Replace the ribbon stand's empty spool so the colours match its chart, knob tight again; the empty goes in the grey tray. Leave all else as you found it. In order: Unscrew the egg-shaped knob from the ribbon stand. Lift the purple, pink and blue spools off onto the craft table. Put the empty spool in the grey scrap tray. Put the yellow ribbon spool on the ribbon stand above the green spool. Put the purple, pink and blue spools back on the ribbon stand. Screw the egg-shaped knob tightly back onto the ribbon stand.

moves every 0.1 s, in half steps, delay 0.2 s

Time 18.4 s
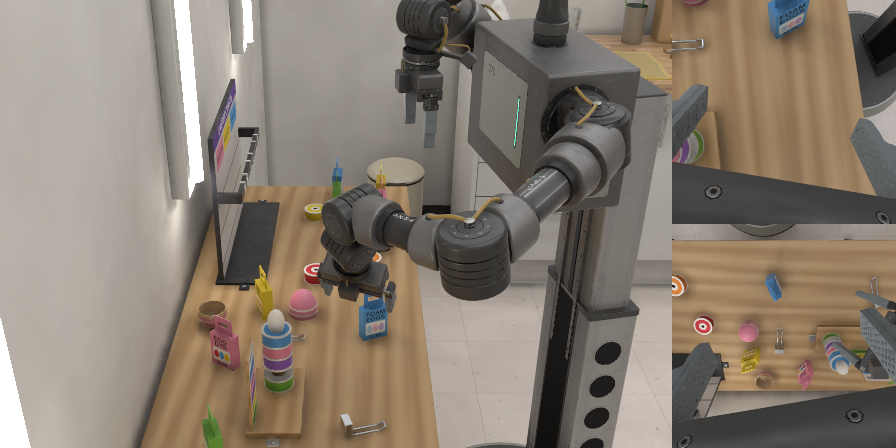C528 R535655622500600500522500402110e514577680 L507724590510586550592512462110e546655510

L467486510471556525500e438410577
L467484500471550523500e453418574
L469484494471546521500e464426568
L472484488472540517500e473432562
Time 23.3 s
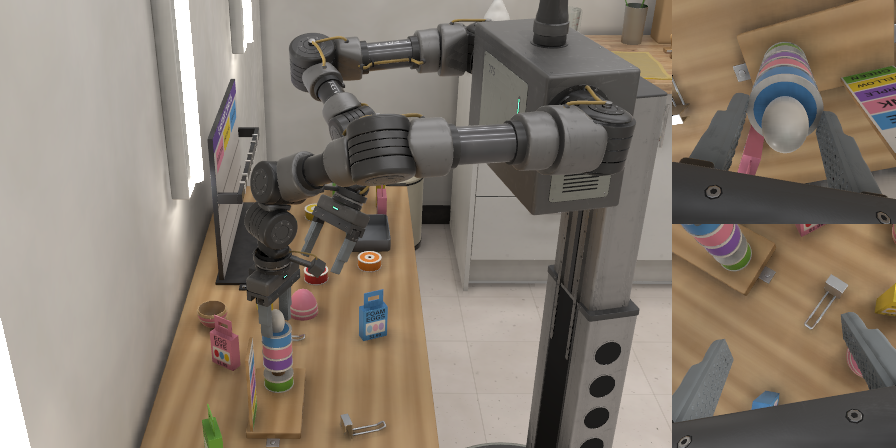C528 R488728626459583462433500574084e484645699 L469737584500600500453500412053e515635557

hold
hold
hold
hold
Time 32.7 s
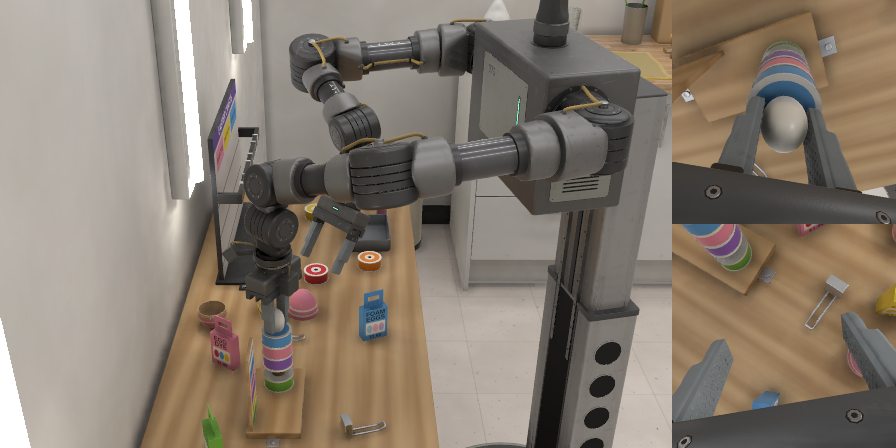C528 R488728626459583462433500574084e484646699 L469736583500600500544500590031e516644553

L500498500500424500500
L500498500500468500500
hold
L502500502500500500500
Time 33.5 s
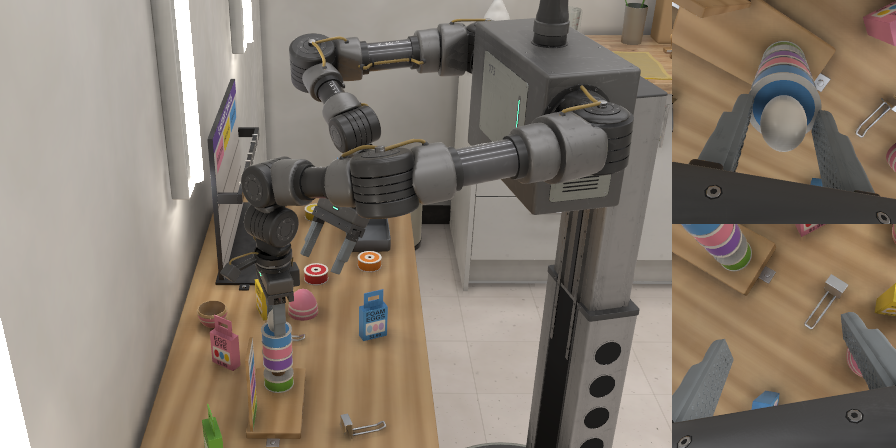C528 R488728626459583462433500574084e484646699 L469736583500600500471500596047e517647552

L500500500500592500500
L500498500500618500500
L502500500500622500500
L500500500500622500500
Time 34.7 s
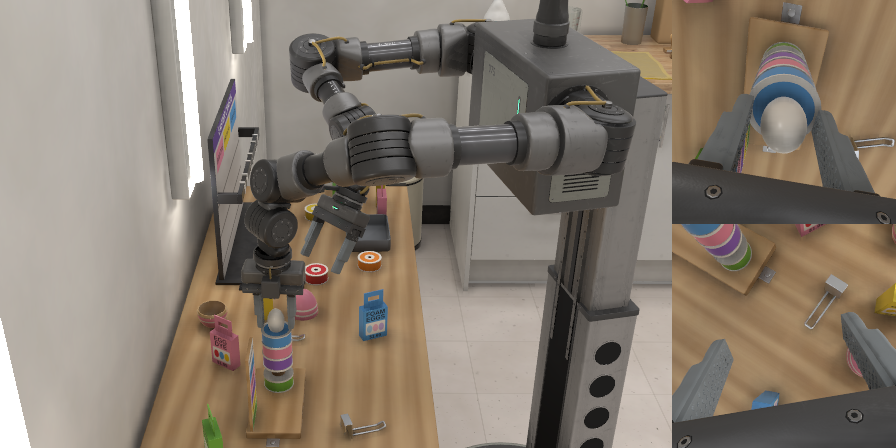C528 R488728626459583462433500574084e484646699 L469736583500600500598500482047e515635556

L500500500500620500500e500504500
L500500502500622500500e500498502
L502500500500620500500e500498498
L502498500500620500500e501500496
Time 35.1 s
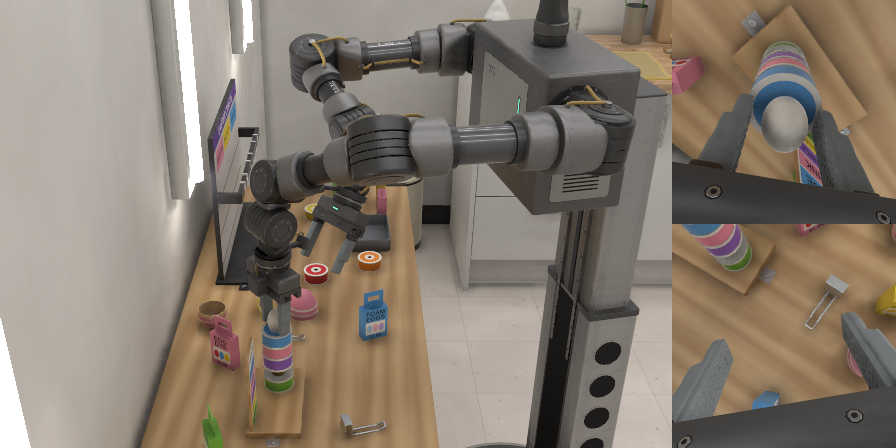C528 R488728626459583462433500574084e484646699 L469736583500600500552500414047e515635557

L500498500500622500500e500500500
L500500500500620500500e500500500
L500500500500622500500e500502498
L500500500500620500500e500502498
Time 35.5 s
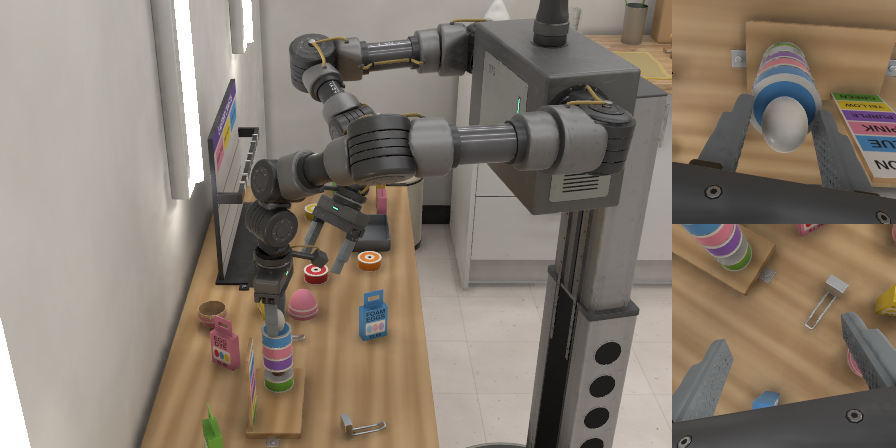C528 R488728626459583462433500574084e484646699 L469736583500600499472500404047e515635557

L500500500500620500500e500500500
L500500500500620500500e500498500
L500500500500622498500e500502502
L500498500500620498500
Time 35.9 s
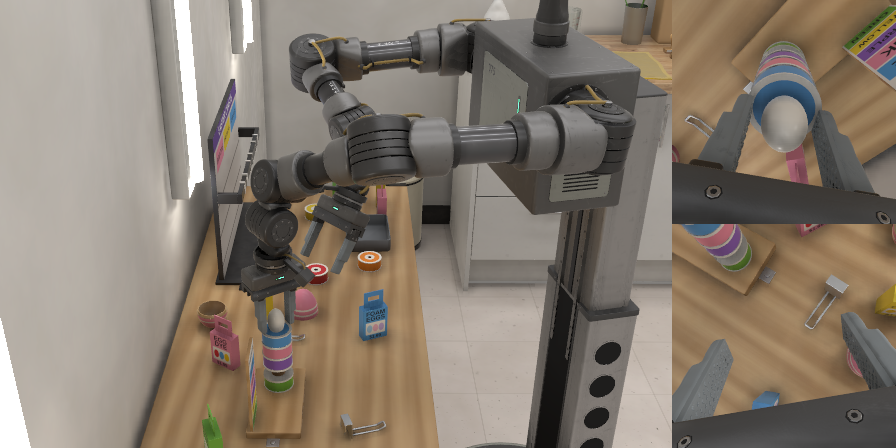C528 R488728626459583462433500574084e484646699 L469736583500600499410500456047e515635557

L500498500500614500500
L500498500500574500500
L502500500500532500500
hold
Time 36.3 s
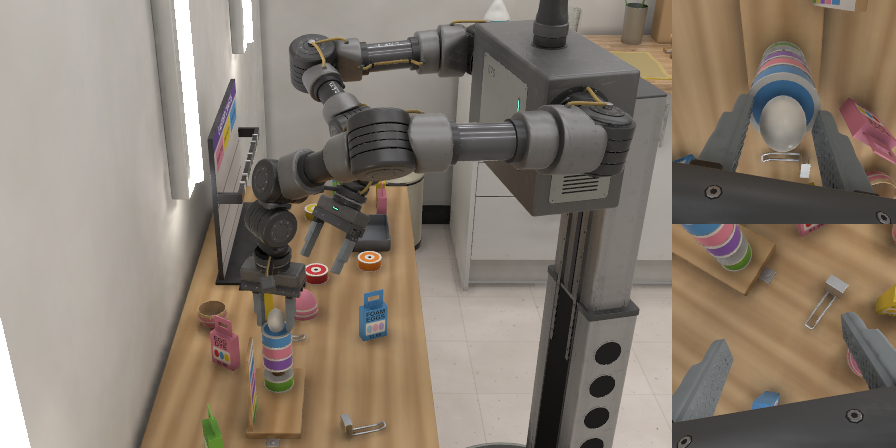C528 R488728626459583462433500574084e484646699 L469736583500600500405500533047e515633558

L500500500500500500472
hold
hold
L502500500
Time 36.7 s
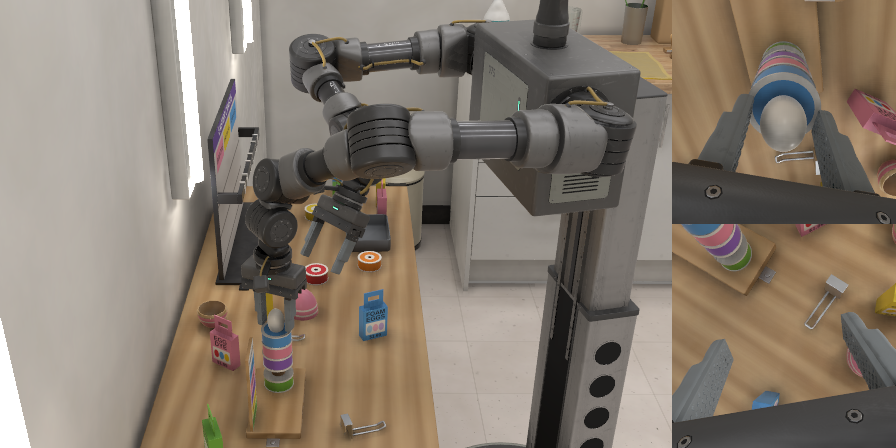C528 R488728626459583462433500574084e484646699 L469736583500600500408500539040e515632558

hold
hold
L500500500500454500500
L500500500500408500500
L500500500500382500500
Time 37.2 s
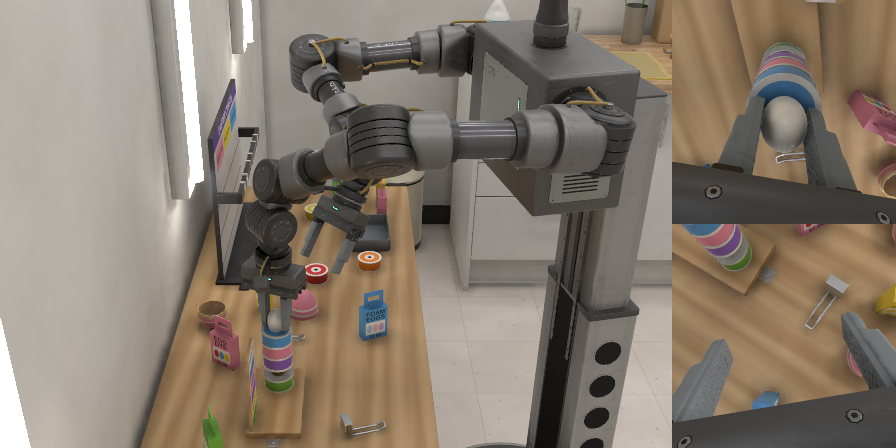C528 R488728626459583462433500574084e484646699 L469736583500600500407500537031e515632558

L500500500500378500500
L500500500500378500500
L500500500500380502500
L500500500500380502500
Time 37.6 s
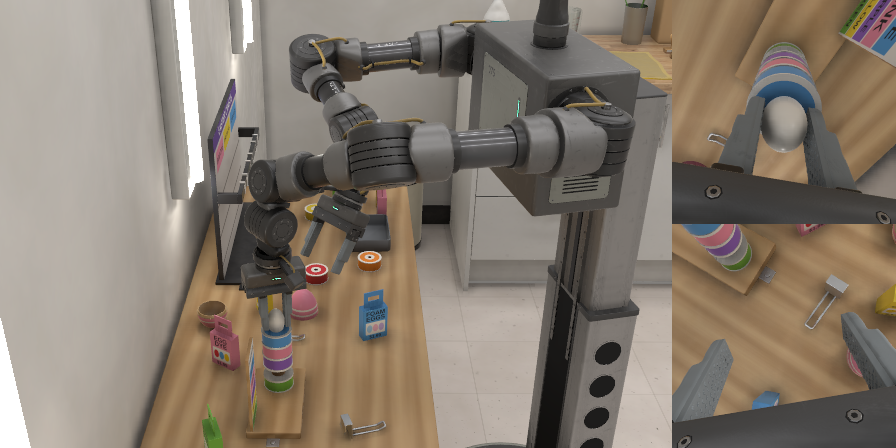C528 R488728626459583462433500574084e484646699 L469736583501600499409500459031e515637556

L500500500500380502500
L500500500500380500500e498514498
L500500500500378500500e500504500
L500500500500378500500e500500500
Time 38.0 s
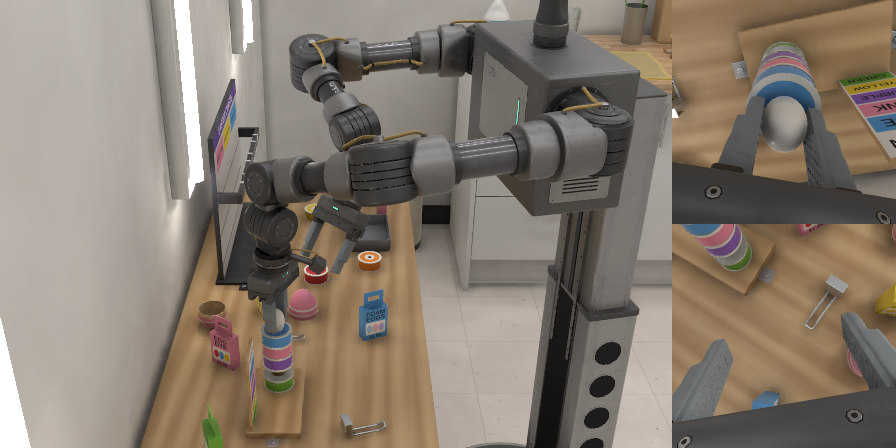C528 R488728626459583462433500574084e484646699 L469736583500600500468500405031e516643553

L500500500500380500500e498500500
L500500500500380500500e502500498
L500500500500378502500e501502496
L500500500500380500500e498498500
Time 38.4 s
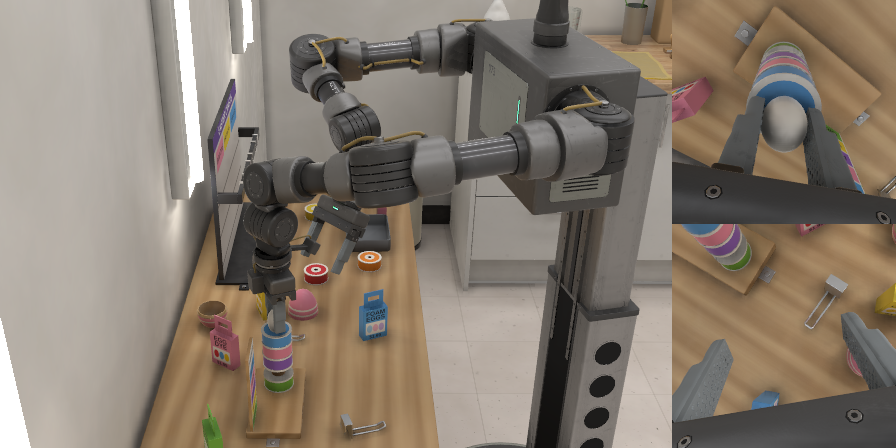C528 R488728626459583462433500574084e484646699 L469736583500600500548500413031e516644553

L500500500500378500500e500498500
L500500500500380500500e500500500
L500500500500380500500e498502500
L500500500500380500500e498502500
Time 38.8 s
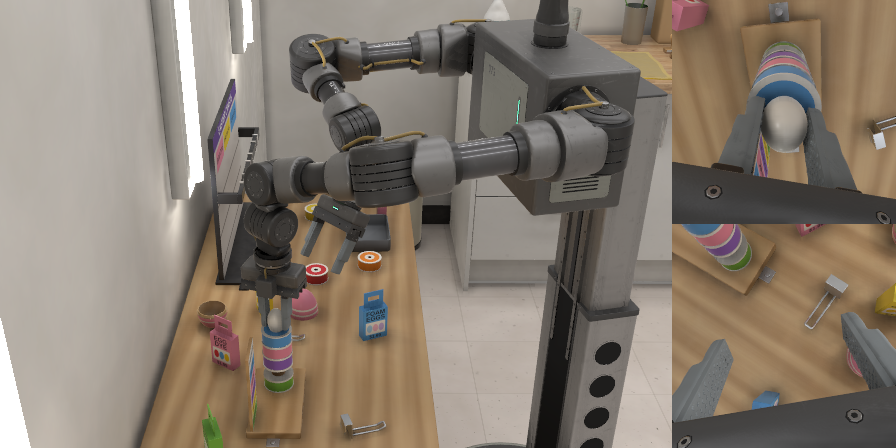C528 R488728626459583462433500574084e484646699 L469736583500600500597500477031e516643553

L500500500500378500500e498500500
L500500500500378500500e502500498
L500500500500378500500e498500500
L500500500500378500500e500498500
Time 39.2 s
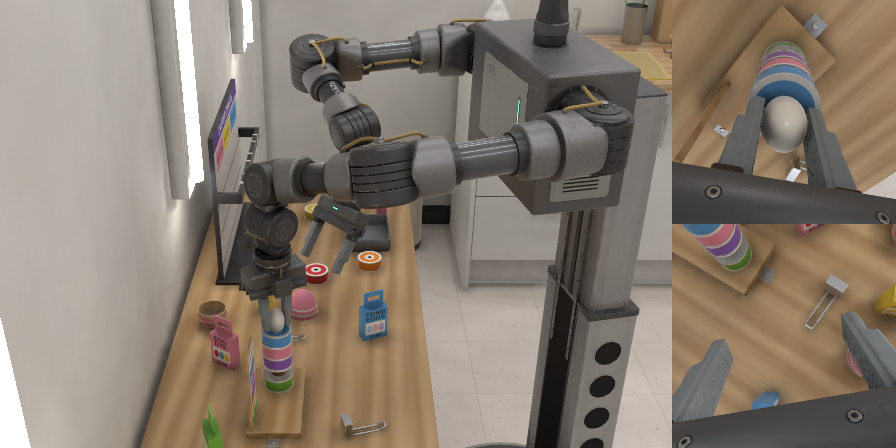C528 R488728626459583462433500574084e484646699 L469736583500600500583500556031e516644553

L500500500500378500500e500498500
L500500500500380500500e498502500
L500500500500386500516
L500500500500426500500
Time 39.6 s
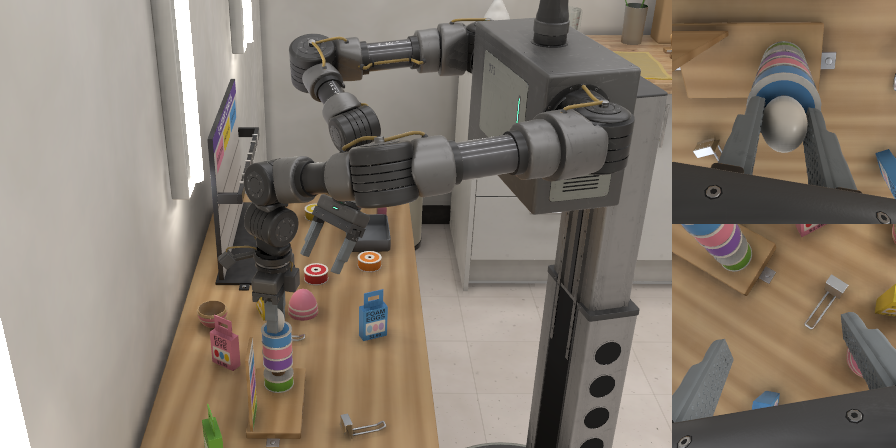C528 R488728626459583462433500574084e484646700 L469736583500600500514500599031e516643553

L500500500500468500500
hold
hold
hold
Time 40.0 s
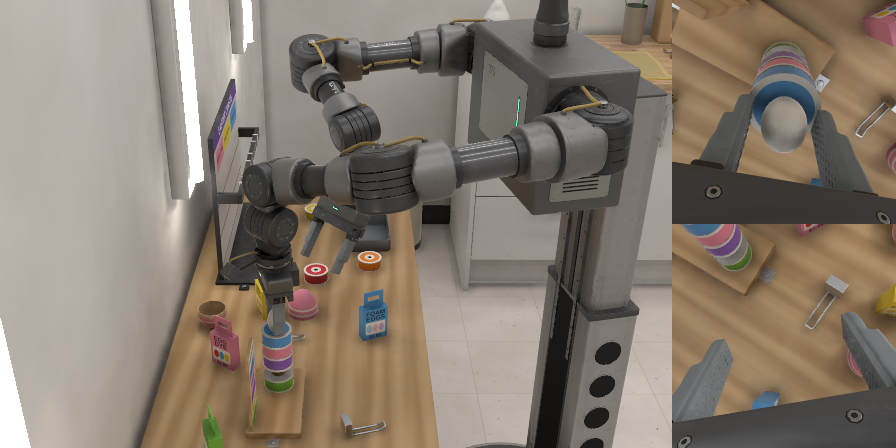C528 R488728626459583462433500574084e484646700 L469736583500600500470500596047e516645553

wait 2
L500500500500546500500
L502500500500592500500
L502500500500620500500e496468507
L500498500500622500500
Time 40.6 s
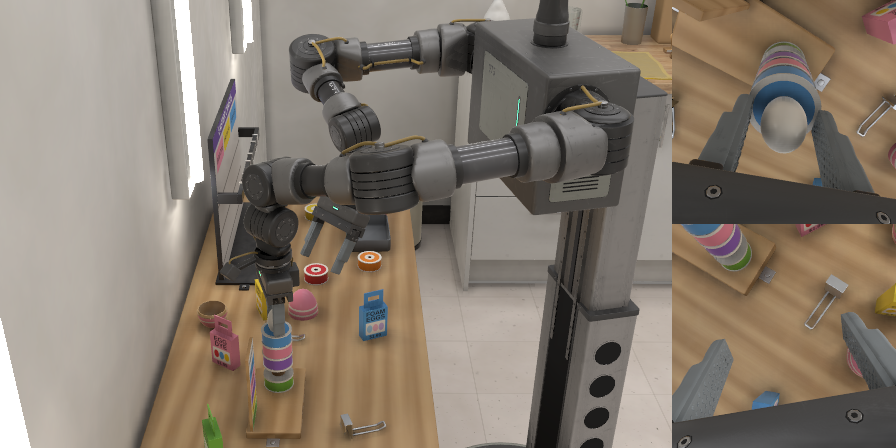C528 R488728626459583462433500574084e484646700 L469736583500600500479500598047e516645553

L500498500500622500500
L500498502500620500500
L500500502500620500500
L500500500500620500500
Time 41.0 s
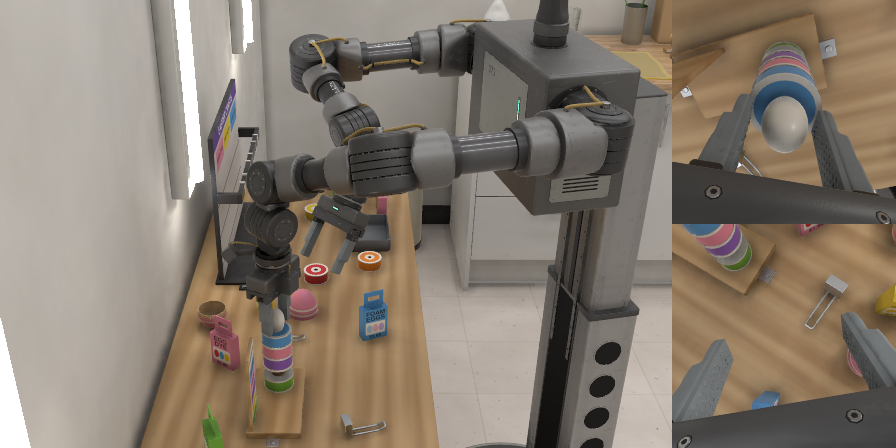C528 R488728626459583462433500574084e484646699 L469736583500600500558500582047e516639554

L500500500500622500500e498484508
L502500500500620500500e499492504
L500500500500620500500e500502502
L500498500500620500500
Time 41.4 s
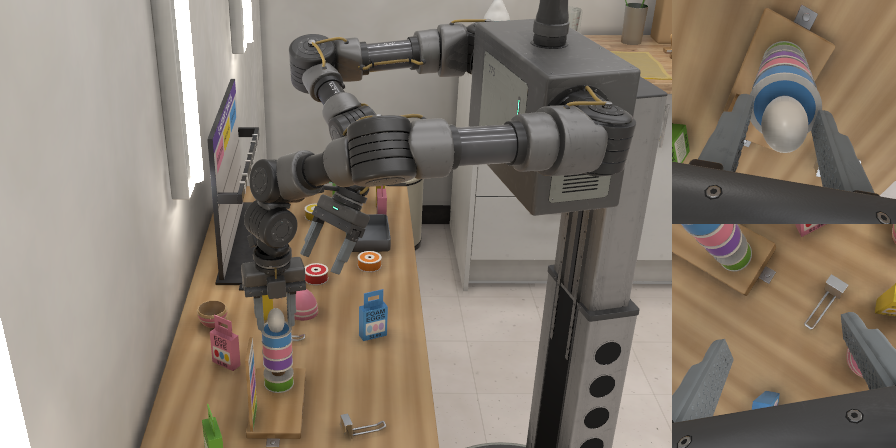C528 R488728626459583462433500574084e484646699 L469736583500600500599500512047e515635556

L500500500500620500500e500496502
L500498500500620500500e500500500
L502500498500620500500e501508494
L500500500500622500500
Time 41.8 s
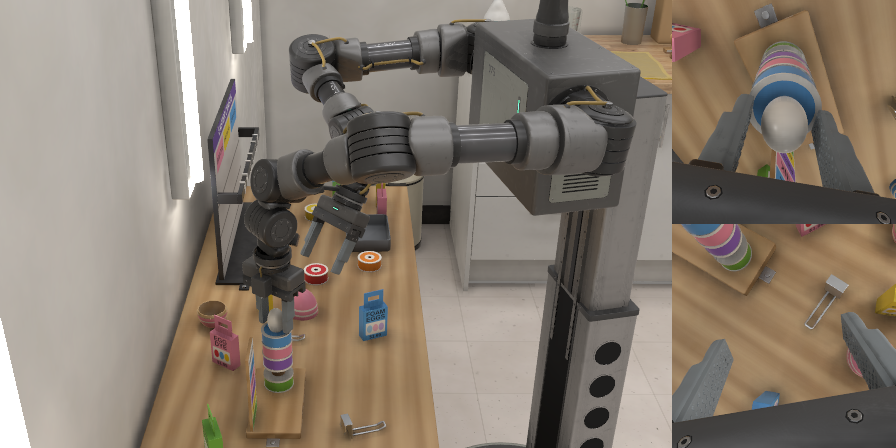C528 R488728626459583462433500574084e484646699 L469736583500600500576500435047e515634557

L500500500500622500500e500498500
L500498500500622500500e500502498
L502500500500620500500e501506494
L500500500502620500500e501500496
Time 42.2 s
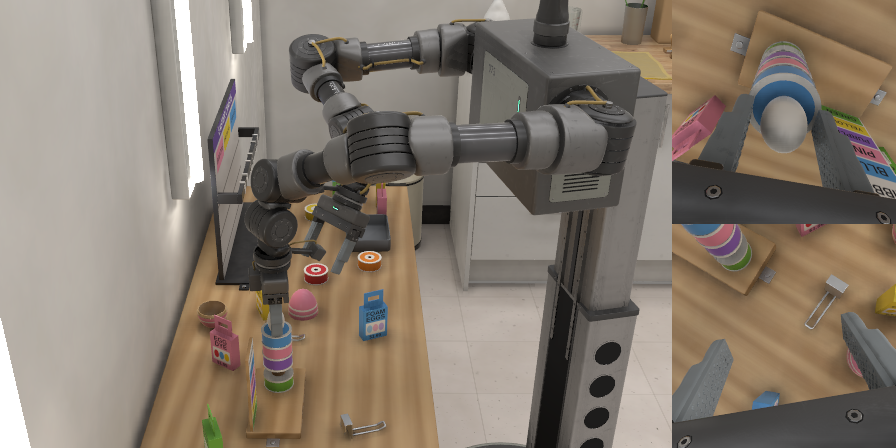C528 R488728626459583462433500574084e484646700 L469736583500600499502499400047e515634557

L500500500500620500500e500500500
Re501492496 L500500500500622500500e500500500
L500500502500622500500e500502500
L500500500500622500500e500500498
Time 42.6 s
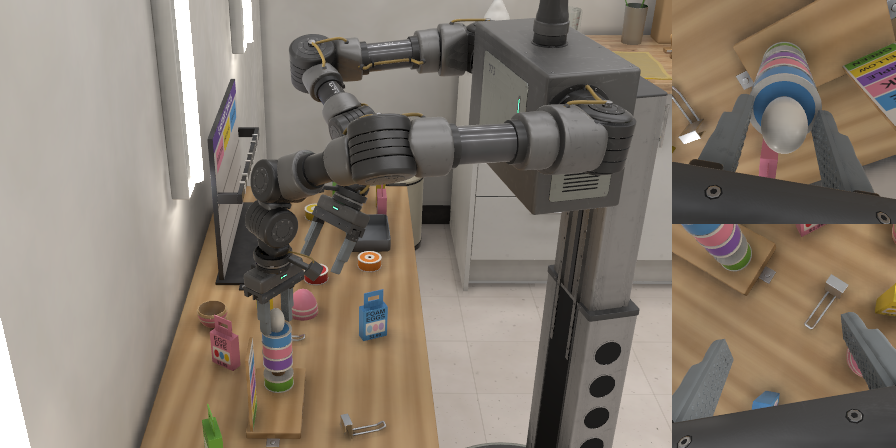C528 R488728626459583462433500574084e484646700 L469736583500600500436500423047e515635556

L500498500500622500500e500498500
L500500500500612500500
L500500500500574500500
L500498500500532500500
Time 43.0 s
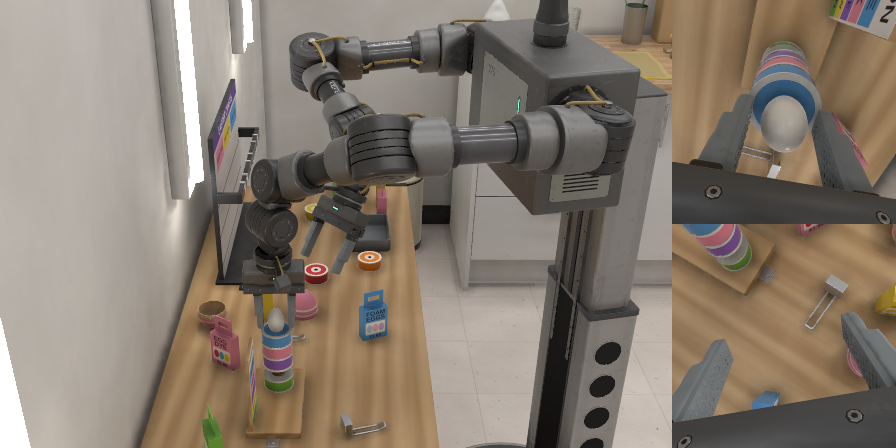C528 R488728626459583462433500574084e484645699 L469736583500600500400500506047e515635556

hold
L502500500500500498472
hold
hold
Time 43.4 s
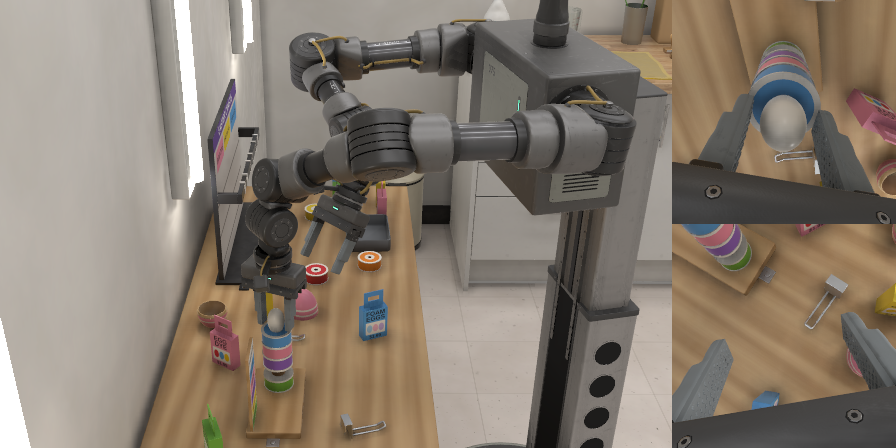C528 R488728626459583462433500574084e484645699 L469736583500600500408500539047e515633557

hold
hold
hold
hold
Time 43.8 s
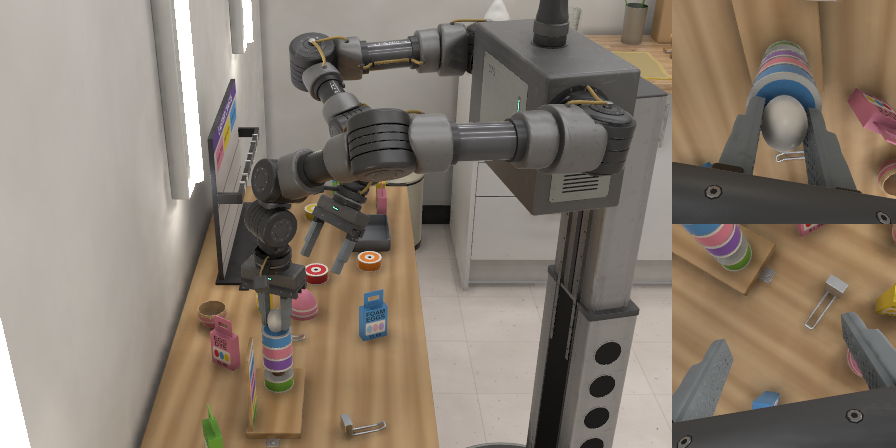C528 R488728626459583462433500574084e484645699 L469736583501600500408500539030e515633558

hold
L500500500500454502500
L500500500500408502500
L500500500500382500500
L500500500500380500500
L500500500500380502500
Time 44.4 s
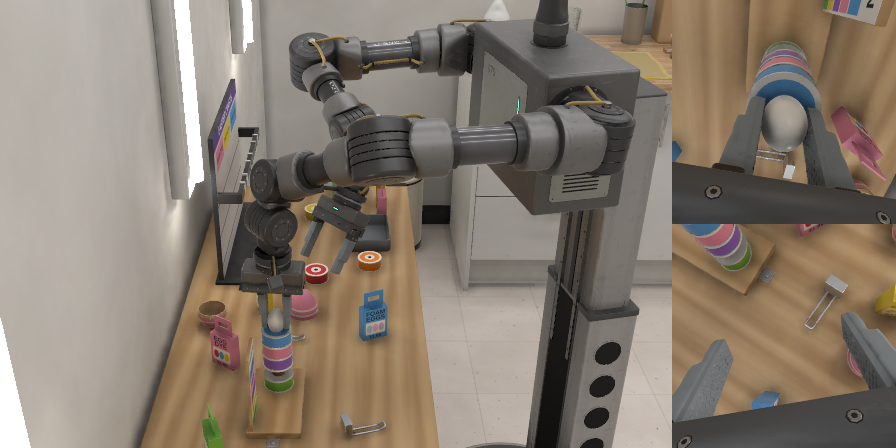C528 R488728626459583462433500574084e484645699 L469736583500600500400500500030e515635556

L500500500500380500500
L500500500500378500500
L502500500500378500500e501514494
L502500500500378500500
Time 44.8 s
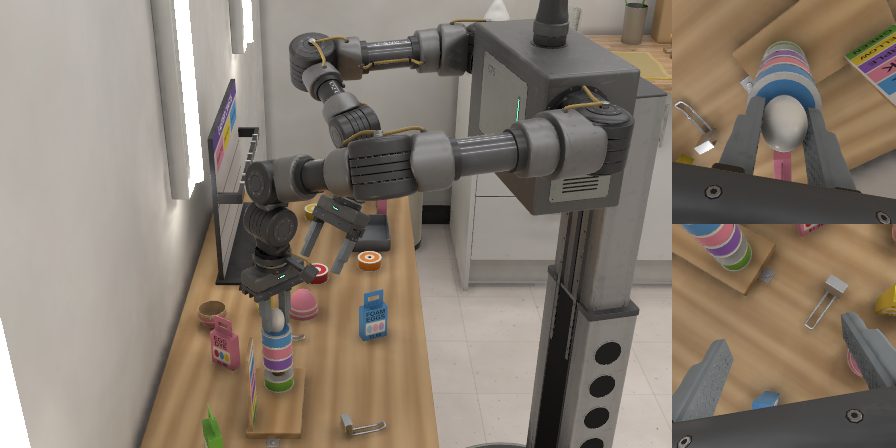C528 R488728626459583462433500574084e484645699 L469736583500600500432500426030e516641554

L502500500500378500500e500500498
L502500500500380500500e498498500
L502500500498380500500e501496504
L502500500498380500500e499500504
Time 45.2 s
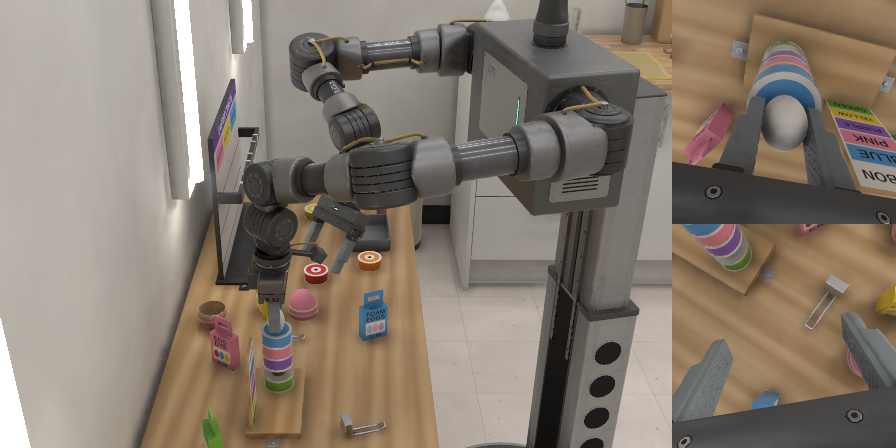C528 R488728626459583462433500574084e484645699 L469736583500600500510500400030e516644553

L502500500500380500500e498500500
L502500500500380500500e498502500
L502500500500378500500e498500500
L502500502500378500500e498498502
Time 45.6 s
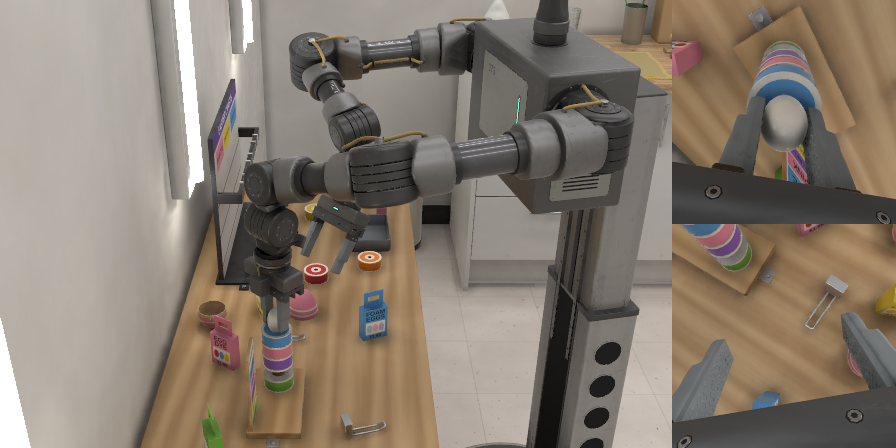C528 R488728626459583462433500574084e484645699 L469736583500600500579500439030e516643553

L502500502500378500500e502500500
L500498502500380500500e502498502
L500498502500380500500e500502502
L500498502500380500500e500500502
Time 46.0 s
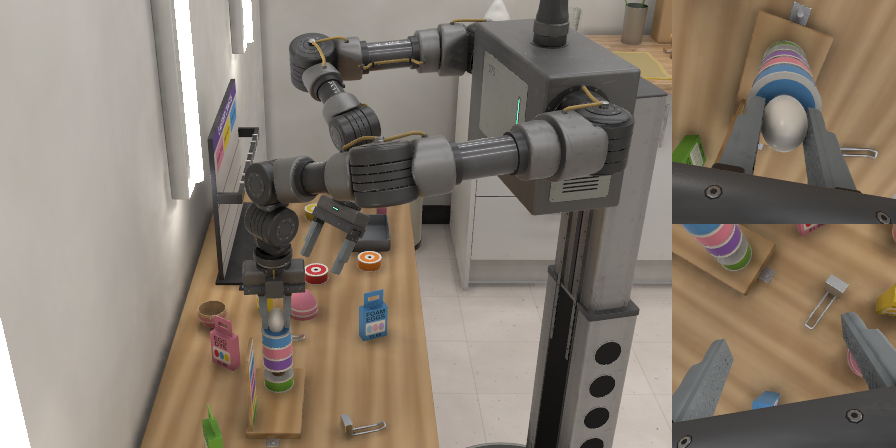C528 R488728626459583462433500574084e484645699 L469736583500600500598500519030e516643553

L500496502500380500500e500496502
L500496502500378500500e498498502
L500496502500378500500e500496502
L500496500500378500500
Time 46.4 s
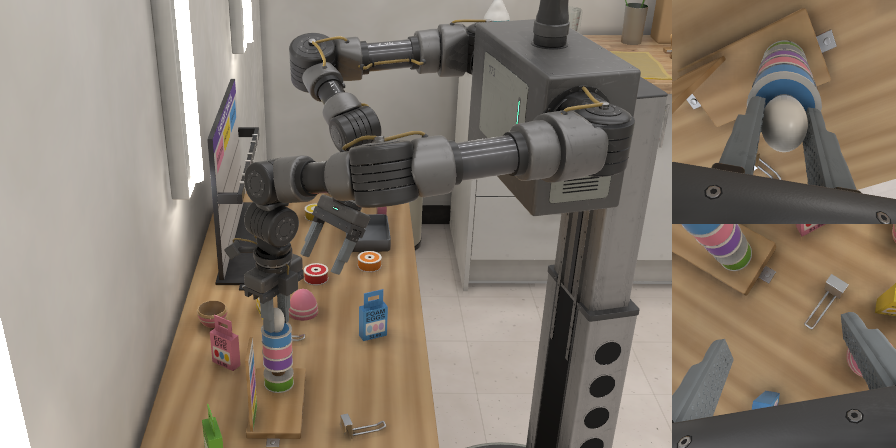C528 R488728626459583462433500574084e484645699 L469735583500600500553500585030e516643553

L500496500500386500500
L500498500500424500500
L500500500500468500500
hold
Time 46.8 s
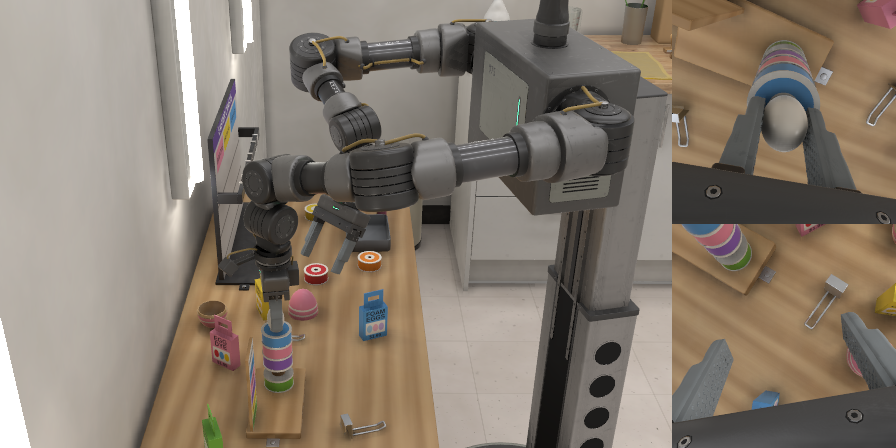C528 R488728626459583462433500574084e484645699 L469735583500600500477500597030e516644553

hold
L500496500e500492500
L500488500e500480500
L500468500e498462498
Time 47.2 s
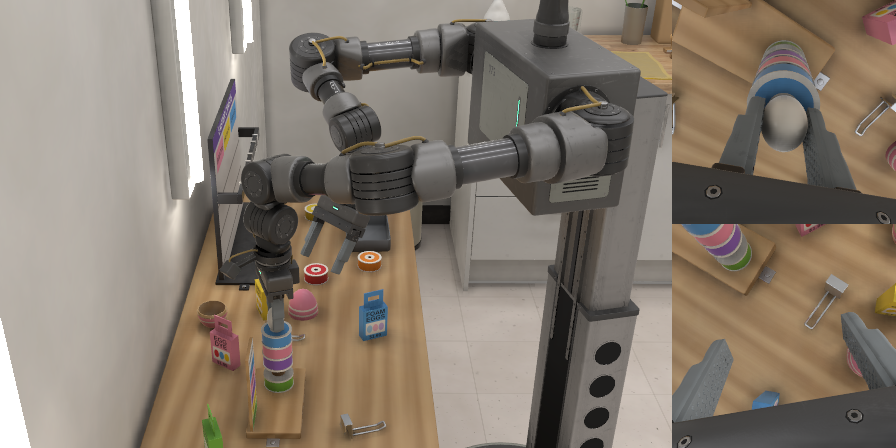C528 R488728626459583462433500574084e484645699 L469735583500600500471500596030e516646553

L500446498e502454492
L504430482e508440481
R499500496500498500500 L511434465e514440470
R488498469500492500500 L515452436e525450448
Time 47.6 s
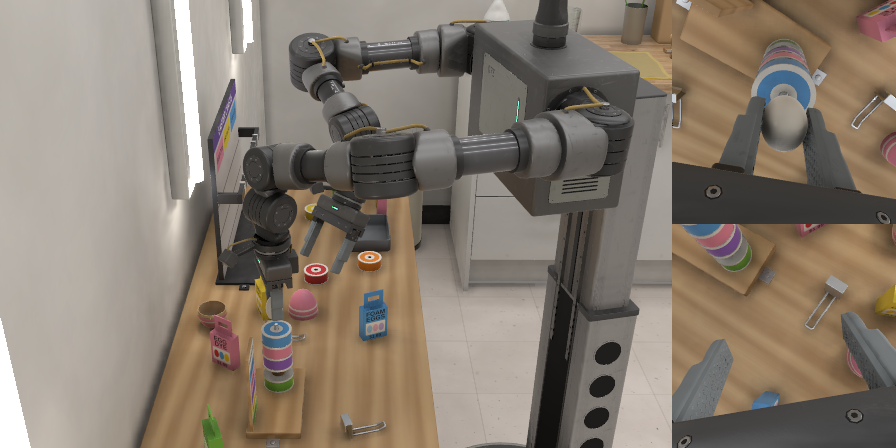C528 R488727626459583462433500574084e484645699 L469727583500600500471500596030e517639552

R475498440500484500500 L519478414
R464496415500480500500 L520492398
R458496404500476500500 L521496396
R457496400500476500500 L522496398
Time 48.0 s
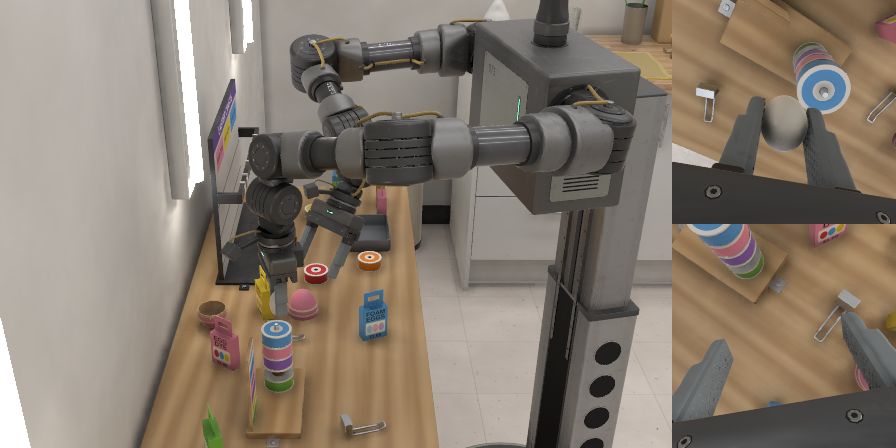C528 R485727618462583460428500569084e484646698 L472719570500600500471500596030e521630543

R460494404500476502500 L524496403
R464494413500478502500 L522494400e540488445
R469494429498480502500 L522496402
R482496458498488500500 L518496412
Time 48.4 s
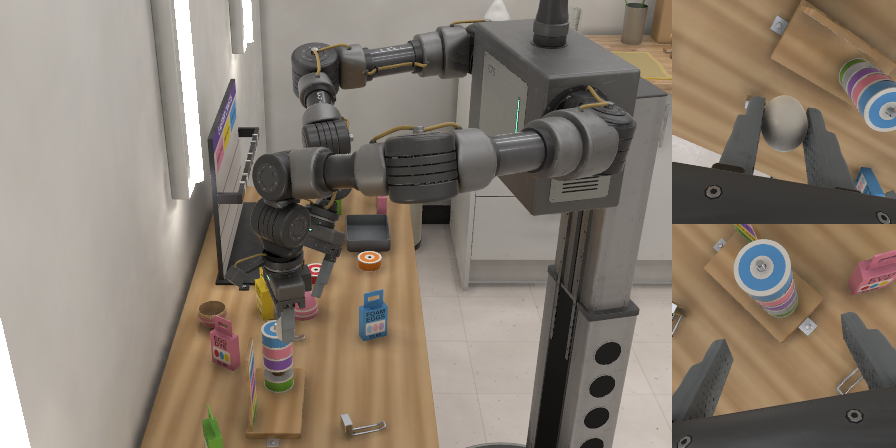C528 R476727599468583454418500557084e486648689 L476718550500600500471500596030e529629530

R491498484 L517498426
L511498457
hold
R502500502
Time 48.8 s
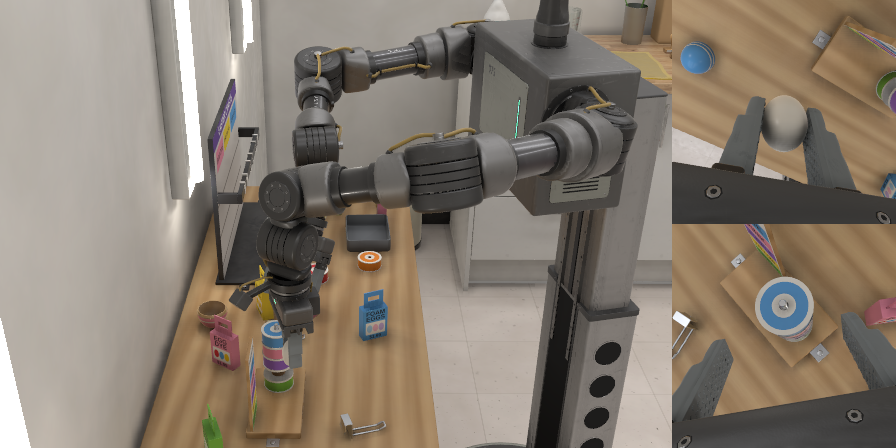C528 R473726591472583452414500550084e487648683 L480718533500600500471500596030e535628521

L500498502
hold
R496510491
R488526479
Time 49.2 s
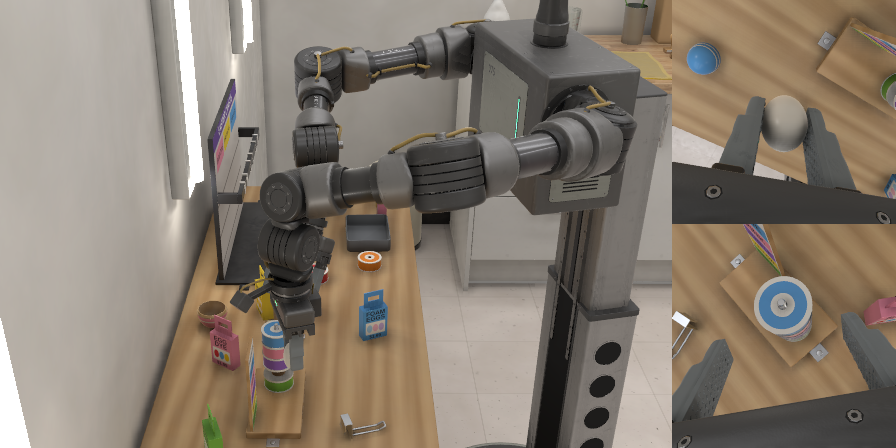C528 R473726591472583452414500551084e487648683 L480718532500600500471501596030e536628520

R484546470
R484558470
R486564479
R491566486e516538473
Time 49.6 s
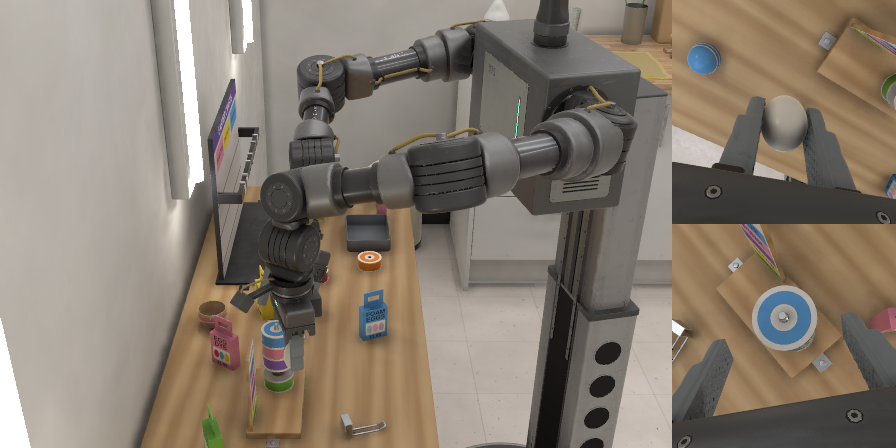C528 R471732587472583452414500551084e489651680 L480718532500600500471500596030e536628520

R496566491e516540479
R497566493
R497564495
R497560495
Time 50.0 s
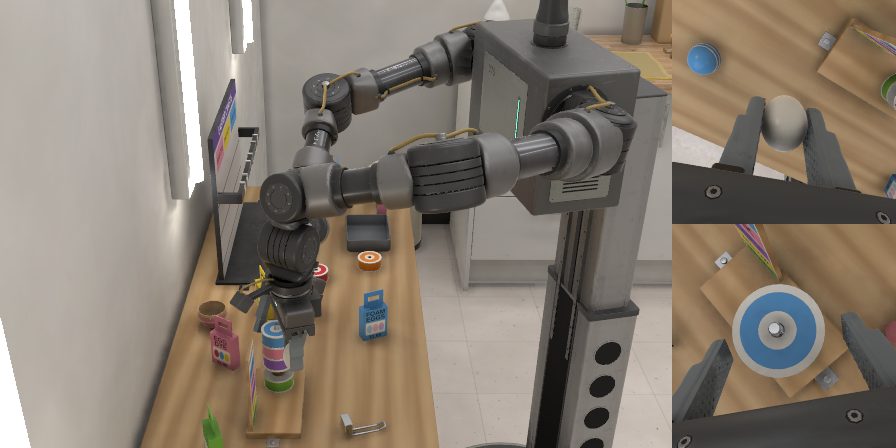C528 R469746584472583452414500551084e492660674 L480718532500600500471500596030e536628520

R496546497
hold
R500504500
hold
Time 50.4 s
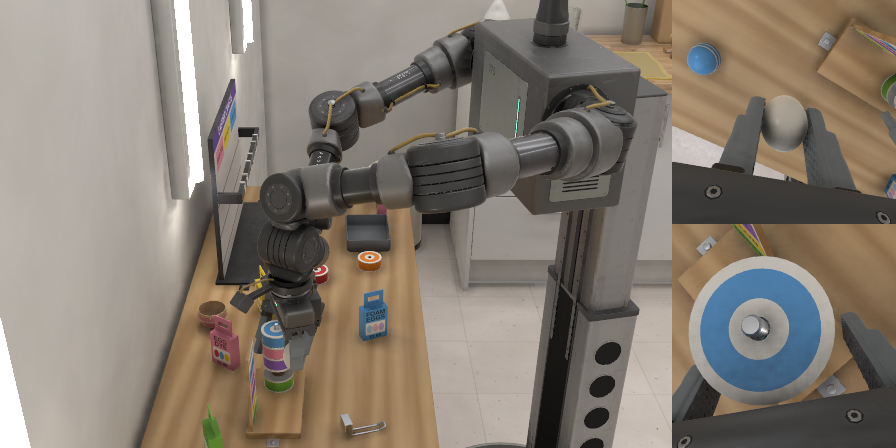C528 R468757583472583452414500551084e496668671 L480718532500600500471500596030e536628520

R502500500500500500467
hold
R500500500
hold
hold
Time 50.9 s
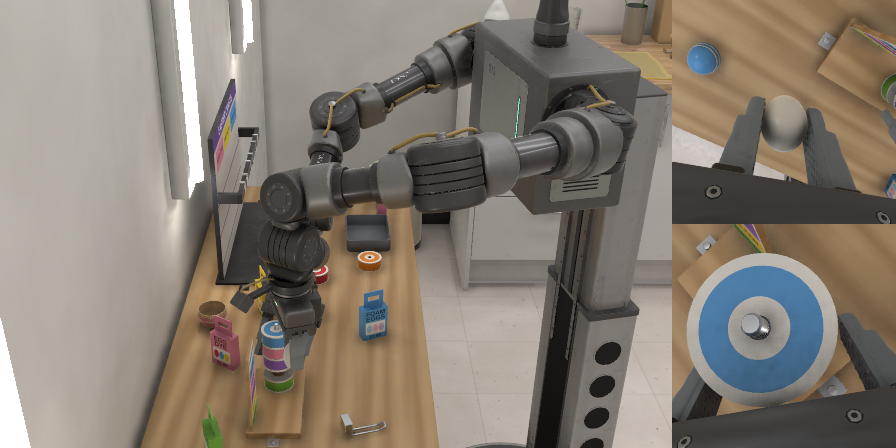C528 R469757583472583452414500551080e496669671 L480718532500600500471500596030e536628520

hold
hold
R500498500500500502490
hold
R502498500500500500500
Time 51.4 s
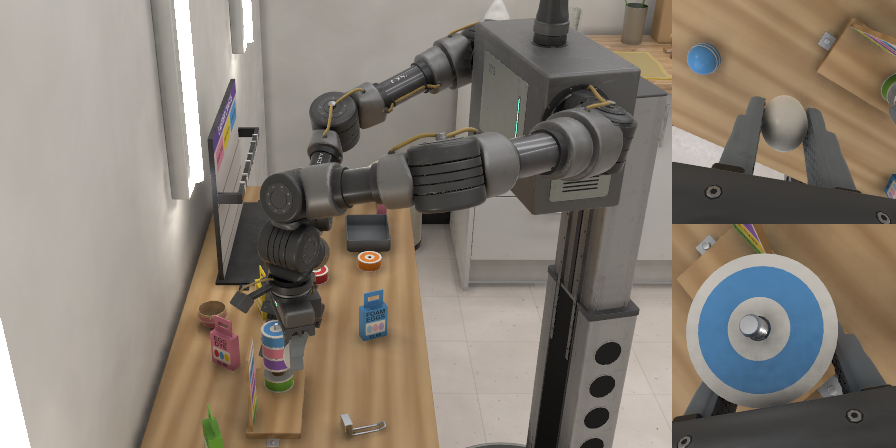C528 R468757583472583452414500551057e496669671 L480718532500600500471500596030e536628520

hold
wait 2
R500498500497500495500
R500496498496500491500
R500494500495500493500
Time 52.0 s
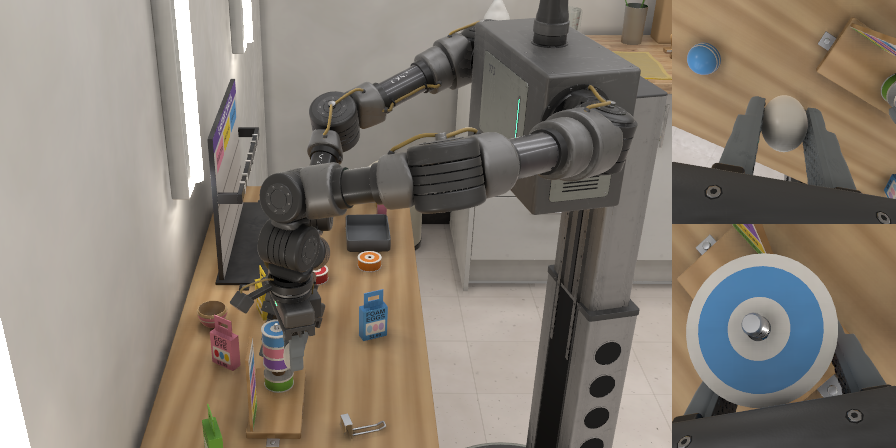C528 R469757583472583452414500551057e496669671 L480718532500600500471500596030e536628520

hold
R500500502501500504500
R500502502504500509510
R500502500505500507509
